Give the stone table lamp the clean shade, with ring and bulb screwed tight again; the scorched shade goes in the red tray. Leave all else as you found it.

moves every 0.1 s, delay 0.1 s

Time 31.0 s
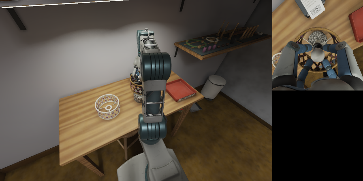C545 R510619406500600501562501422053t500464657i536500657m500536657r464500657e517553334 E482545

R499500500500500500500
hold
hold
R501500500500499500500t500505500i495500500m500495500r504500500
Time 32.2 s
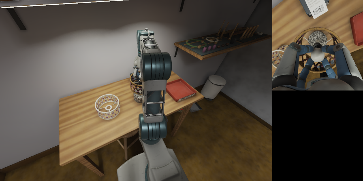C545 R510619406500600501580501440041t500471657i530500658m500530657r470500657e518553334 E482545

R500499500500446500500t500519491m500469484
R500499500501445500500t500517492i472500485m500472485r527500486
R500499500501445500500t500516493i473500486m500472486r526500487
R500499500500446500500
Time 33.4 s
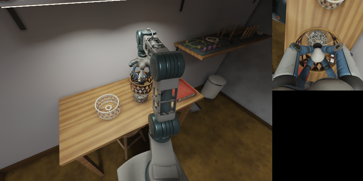C545 R510619406500600501482499598038t500472656i528500657m500529657r471500657e528554336 E482545

R500499501501445500500
R500499501501446500500
R500499501500446500500
R500499501500445500500
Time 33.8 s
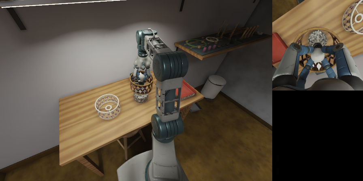C545 R510619406499600501417499556038t500472656i528500657m500529657r472500657e531554337 E482545

R500499501501445500500
R500499500501446500500
R500499500501446500500
R500499501501446500500
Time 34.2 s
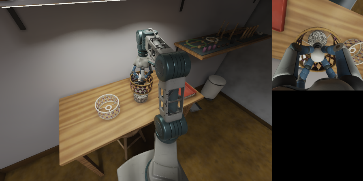C545 R510619406499600500405499470038t500472656i528500657m500529657r471500657e533555337 E482545

R500499501501445500500
R499499500501445499500
R500499500500449499500
R500499500500468500500
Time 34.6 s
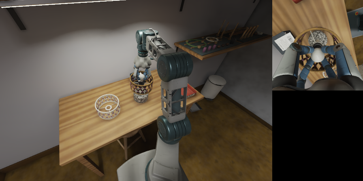C545 R510619406500600501446501416038t500472656i528500657m500529657r472500657e534555338 E482545

hold
R500499500
R500499500500500500500
hold
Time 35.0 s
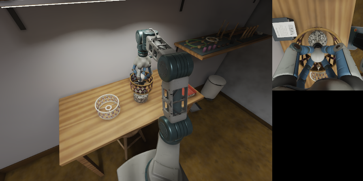C545 R510619406500600500463500407038t500472656i528500657m500529657r471500657e535556338 E482545

hold
R500499500501502500500t500508497i486500495m500486494r513500495
R500499500500503500500t500501500i499500500m500501500r499500500
R500499500500506500500t500498500i502500500m500502500r498500500
R500500500500511500500t500496500i504500500m500504500r496500500
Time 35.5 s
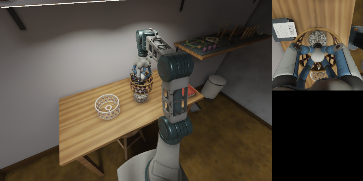C545 R510618406500600501459500409041t500471657i530500658m500531657r470500657e535555338 E482545

R500500500500527500500t500496500i504500500m500503500r496500500
R500500500500542500500i503500500
R499500500500550500500t500498500i503500500m500503500
R499500500500551501500t500498500r498500500
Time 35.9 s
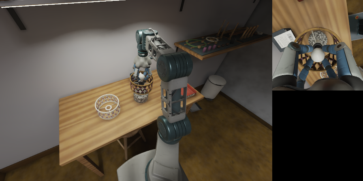C545 R510618406500600501424500435048t500467657i533500658m500534657r466500657e533555337 E482545

R500500500500551501500t500498501i502500500
R501500500500552500500t500498501m500501500
R500500500499552500500e498500500
R500500500499551500500
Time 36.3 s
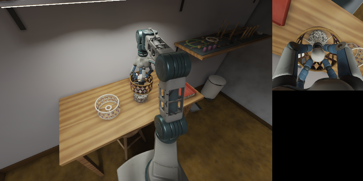C545 R510618406500600501400500505052t500465658i535500658m500535657r465500657e532554337 E482545

R501500500500551501500
R499500499500551501500
R499500500500552500500
R501500500499552500500
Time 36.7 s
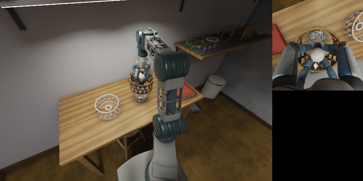C545 R510618406499600501430499572052t500465658i536500658m500536657r465500657e530554336 E482545

R500500500499551500500
R500500500500551501500
R500500500500551501500
R500499500500552500500
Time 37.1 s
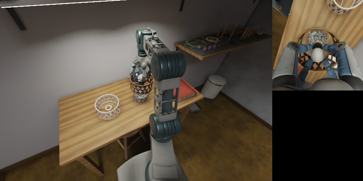C545 R510619406499600501499499600052t500465658i536500658m500536657r465500657e527553335 E482545

R500500500500552500500
R500500500500551500500
R500500500500551500500
R500499500500548501500
